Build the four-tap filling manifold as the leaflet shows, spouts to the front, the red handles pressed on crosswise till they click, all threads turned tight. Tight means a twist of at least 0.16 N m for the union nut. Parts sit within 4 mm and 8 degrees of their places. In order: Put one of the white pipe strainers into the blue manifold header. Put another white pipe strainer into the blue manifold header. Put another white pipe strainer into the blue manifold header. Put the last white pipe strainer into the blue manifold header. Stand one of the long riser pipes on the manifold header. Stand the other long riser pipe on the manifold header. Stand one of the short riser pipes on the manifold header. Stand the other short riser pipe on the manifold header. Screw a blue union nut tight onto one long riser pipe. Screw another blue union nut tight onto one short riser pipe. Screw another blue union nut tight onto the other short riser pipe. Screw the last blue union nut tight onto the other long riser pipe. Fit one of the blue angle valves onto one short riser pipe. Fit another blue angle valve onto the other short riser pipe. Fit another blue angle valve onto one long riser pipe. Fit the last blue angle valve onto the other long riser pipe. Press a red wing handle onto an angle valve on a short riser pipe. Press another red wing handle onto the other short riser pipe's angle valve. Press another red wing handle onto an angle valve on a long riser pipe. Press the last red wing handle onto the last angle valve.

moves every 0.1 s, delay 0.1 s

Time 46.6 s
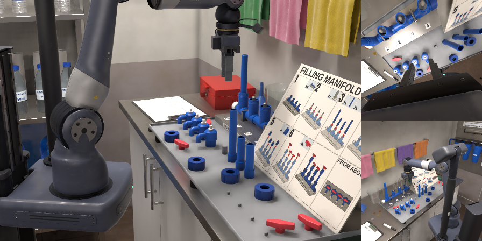C518 R535588595500600500513500401038e460515558

R505513451
R504514453
R503513457
R502513466
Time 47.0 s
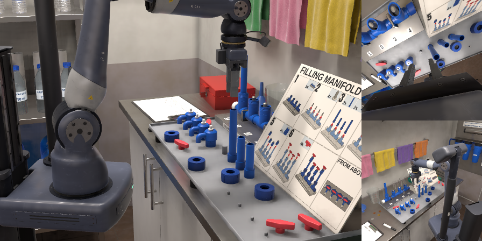C518 R536594575500600500514500401038e458514552

R501512475
R500507487
hold
hold
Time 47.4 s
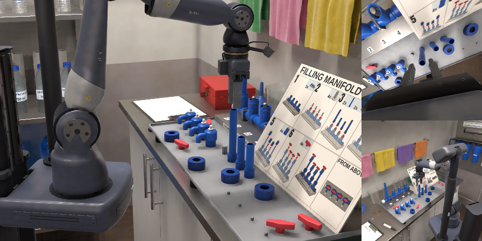C518 R537597568500600499514499401038e458514550

hold
hold
R499512499
R499525498
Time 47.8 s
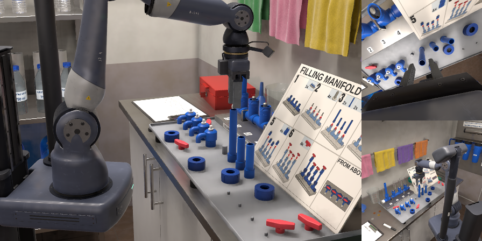C518 R537599568500600499514499401038e458514551

R499528498
R499524499
R499518499
R499513499
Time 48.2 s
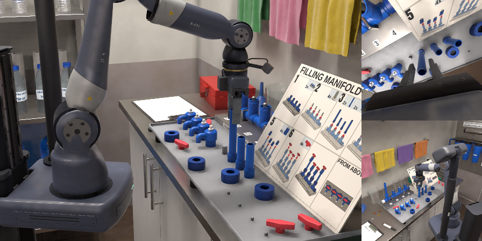C518 R537610568500600499514499401038e462515551

R499506499
hold
hold
R499500500500501500462
hold
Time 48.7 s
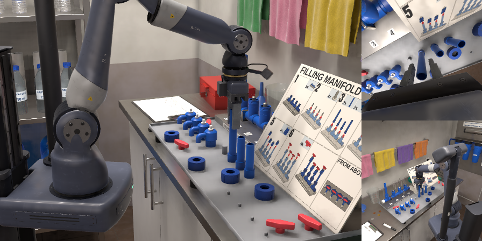C518 R536612568500600499514499401038e463516552

hold
hold
hold
hold
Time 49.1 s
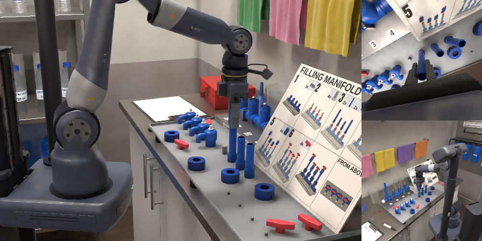C518 R536612568500600499513499401020e463516552

R500497499
R500489499
R499480499500499500500
R499473499
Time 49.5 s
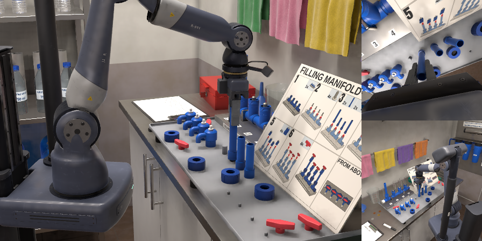C518 R537607568500600499514499401020e461515551

R501469500
R512465507
R523463516
R530464522501500500500
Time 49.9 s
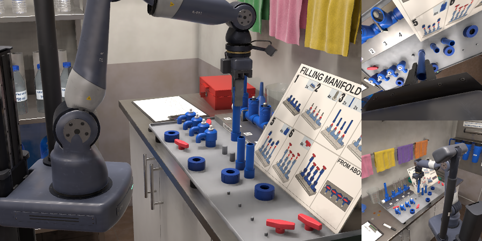C518 R542592571500600499514499401020e462515552

R532466524
R535469526
R537474527
R539484529
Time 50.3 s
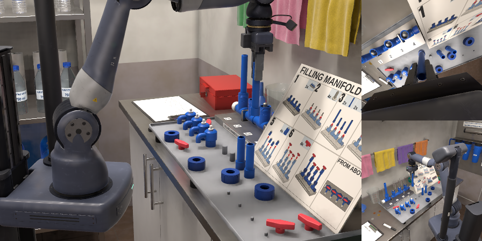C518 R557579582500600500514500401020e476522558

R538493528
R532503523
R523508516
R512507508
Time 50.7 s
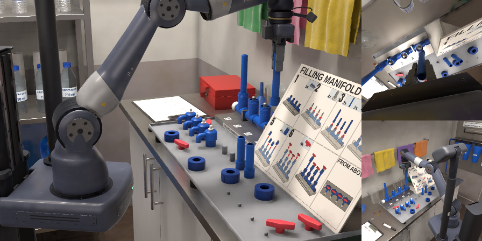C518 R571579592500600500514500401020e492534565

hold
hold
hold
R498504499500501500500
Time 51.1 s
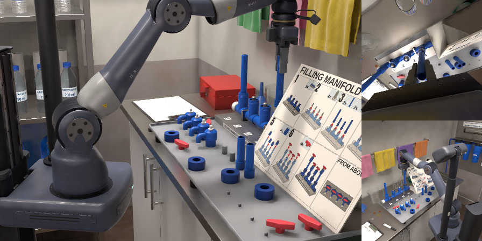C518 R572580593500600500514500401020e493535565

R498508499
R498509499
R499507499
R499507499
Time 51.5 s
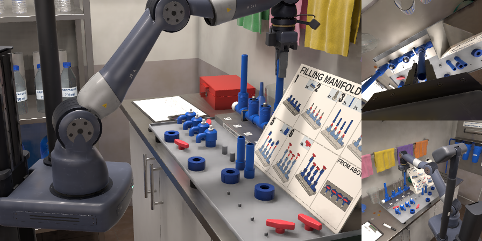C518 R572584593500600500513500401020e492534565

R500508499
R499508499
R499509499
R499508499
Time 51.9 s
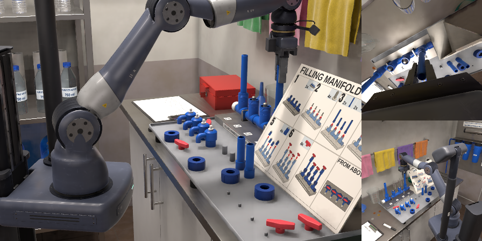C518 R572588593500600500513500401020e492534565

R499508499
R499505499
hold
hold
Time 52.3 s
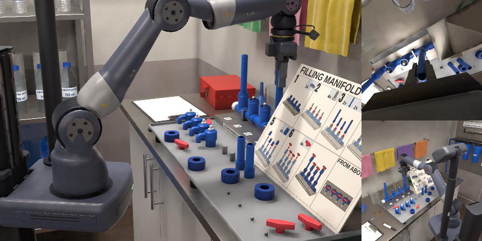C518 R572590593500600500513500401020e492534565

R499500499500500500518
hold
hold
hold
hold
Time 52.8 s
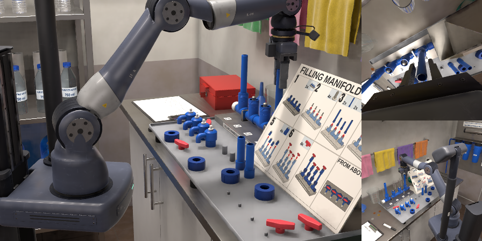C518 R572590593500600500513500401038e492534565

hold
R493493498
R483481497
R474482489500498500500
R468499475500495500500
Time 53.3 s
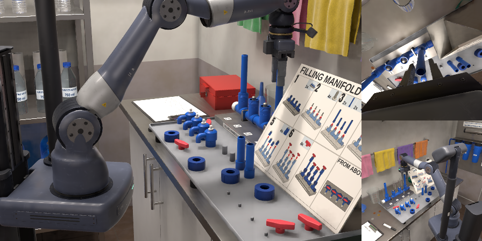C518 R567586592500600500513500401038e486529563

R468516464500493500500
R469523460500491500500
R471526459500491500500
R473528457500493500500
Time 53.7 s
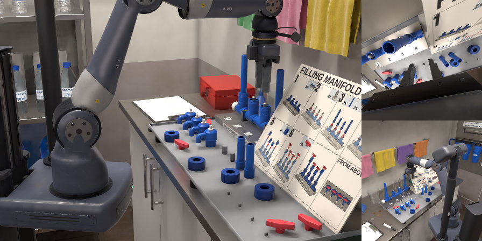C518 R554593578500600500525500403038e472520555

R476529457500495500500
R478529460
R481528466
R485525475
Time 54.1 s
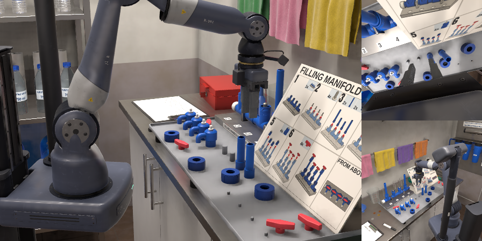C518 R544606560500600500531500405038e466516549

R491517485
R496508493
hold
hold
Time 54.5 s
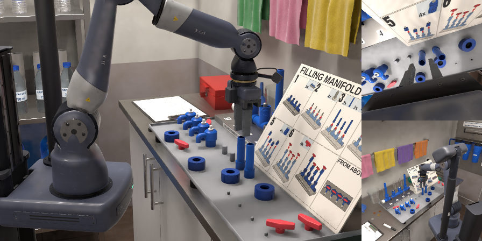C518 R541612555500600500530500405038e465516548

hold
hold
R498512499
R498525499
R498528499
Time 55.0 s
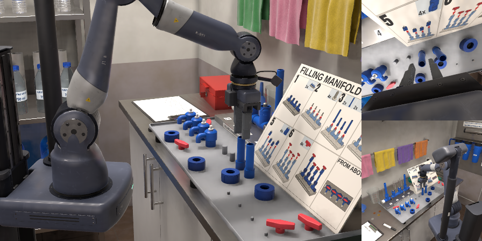C518 R541617555500600500530500405038e467517548

R499525499500500499500
R499518499
R499513500
R500506500
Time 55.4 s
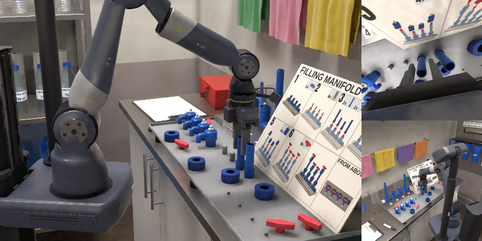C518 R540626555501600500530500405038e471519548

hold
hold
R499499499500500500462
hold
hold
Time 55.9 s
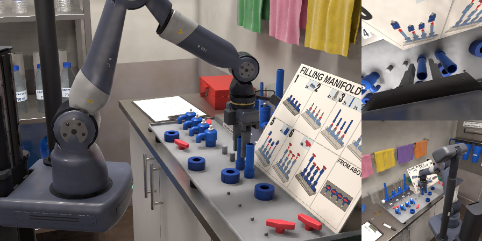C518 R541627555501600500530499405033e472519549

hold
hold
hold
R499498500
R499490500
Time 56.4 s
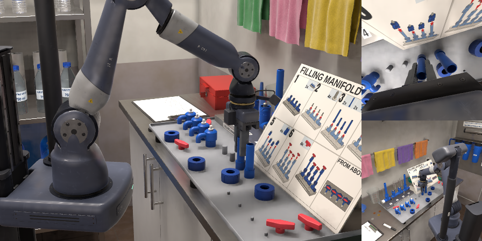C518 R541627555501600500530499405020e472519549

R499480499
R499473499
R500470502
R504472518
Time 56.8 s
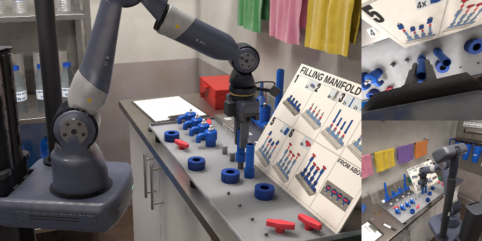C518 R540618555501600500530499405020e466517548

R508475535
R510479544
R511481547
R511483547
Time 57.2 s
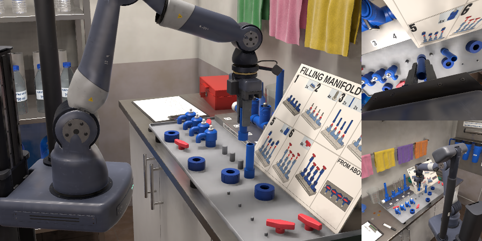C518 R544607570501600499530499405020e468518554

R511482547
R511481546501500501500
R511481546
R511482546
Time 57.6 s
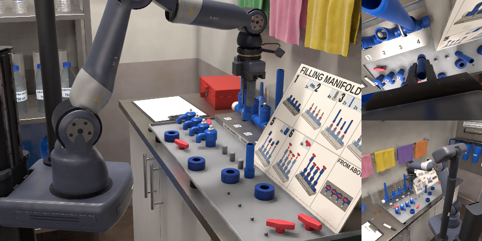C518 R550600590500600499530500405020e474522562

R511483547
R511486547
R510490547
R510495547
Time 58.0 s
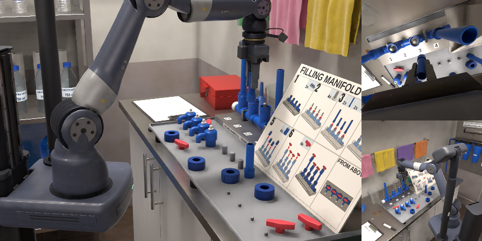C518 R555593611500600500530500405020e482529572

R509500544
R507504535
R505506526
R502504513
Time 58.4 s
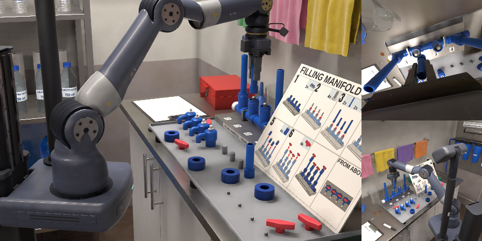C518 R559594629500600500530500405020e490540582

hold
hold
R499499498
hold
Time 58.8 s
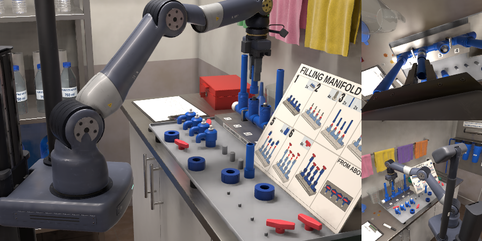C518 R559595631500600500530500405020e490540583

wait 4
R498503498
R497508498
R498509499
R499507499
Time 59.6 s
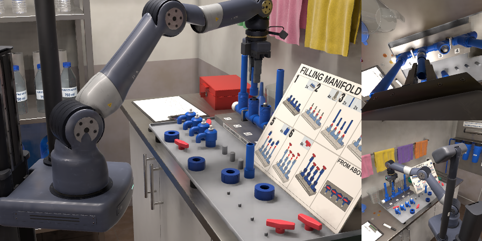C518 R559597631500600500530500405020e489540583

R500508499
R501508499
R500508499
R499508499
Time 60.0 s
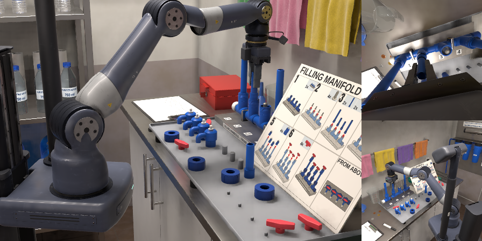C518 R560601631500600500530500405020e490540583

R498509499
R498509499
R499504499
hold
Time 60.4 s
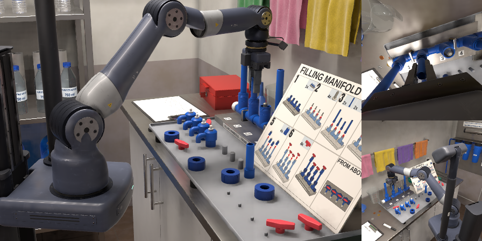C518 R559605631500600500530500405020e490540583

hold
R499500499500500500518
hold
hold
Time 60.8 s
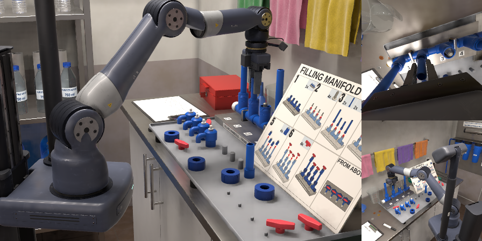C518 R559605631500600500530500405033e490540583

hold
R497497498
R489487495
R480477490
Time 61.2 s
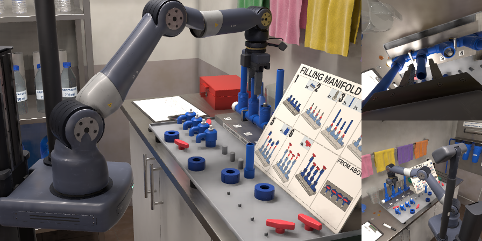C518 R558603630500600500530500405038e488538582

R475481477
R477492464
R480500456
R483503452
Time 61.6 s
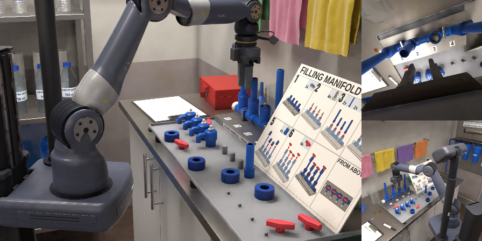C518 R548599617500600500530500405038e478526572

R487504450
R491505450
R495505450499500500500
R498505448
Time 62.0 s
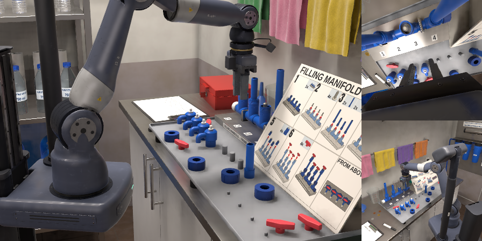C518 R544601596500600500530500405038e470520562

R500505449
R501505450
R502506450
R502507450
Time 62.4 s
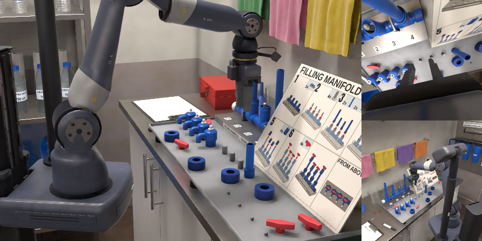C518 R544604574500600500530500405038e467517554

R501508450
R500509450
R500509453
R500510456
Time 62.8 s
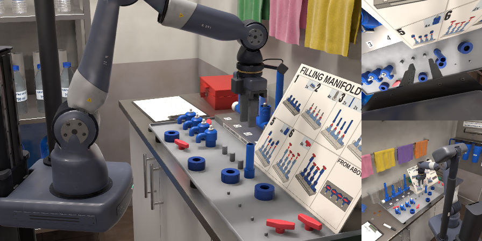C518 R545608553500600500530500405038e467517547

R500511466
R499510475
R499506487
R499502495
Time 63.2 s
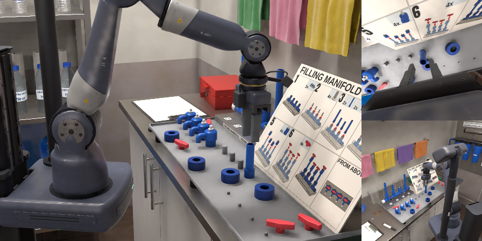C518 R545612542500600500530500405038e468517544

hold
R499499500
hold
hold
hold
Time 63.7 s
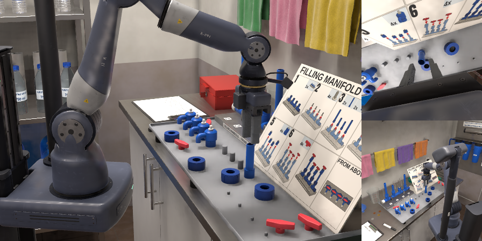C518 R545612542500600499530499405038e468517544

R499500501
hold
hold
R500499499
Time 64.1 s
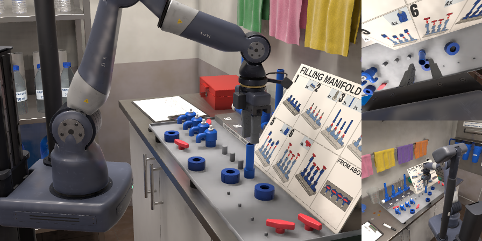C518 R545612542500600499530499405038e468517544

hold
R499506499
R499518499500500499500
R500526499
R500527499
R499522499
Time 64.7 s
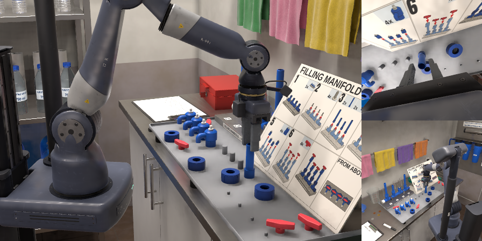C518 R545620542500600499530499405038e472519544

R499516499
R499509499
hold
R499500500
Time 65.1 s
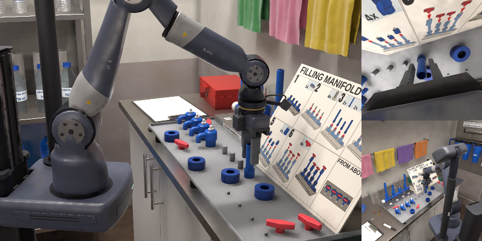C518 R545627542500600499530499405038e475520544

hold
hold
R499499499500500500462
hold
hold
